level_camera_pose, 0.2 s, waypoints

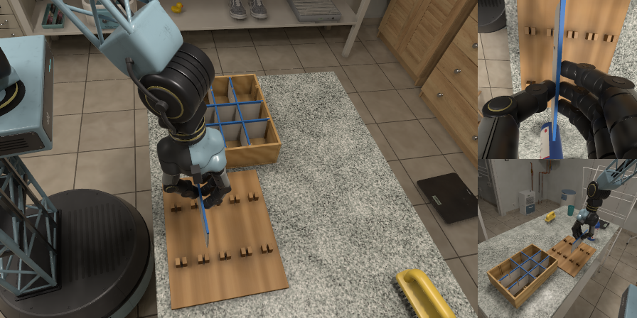R -33 573 365, 9 100 2, 97 -10 24, 0, tips 0 -12 175, 30 9 177, 0 9 178, -30 9 178. Camera 1610, 6 79 62, 100 -8 0
R492643341509600502597490524000t500500500i500500500m500500500r500500500

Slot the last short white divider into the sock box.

R493642353508600503592491539000t500520490i500491496m500489495r500490495
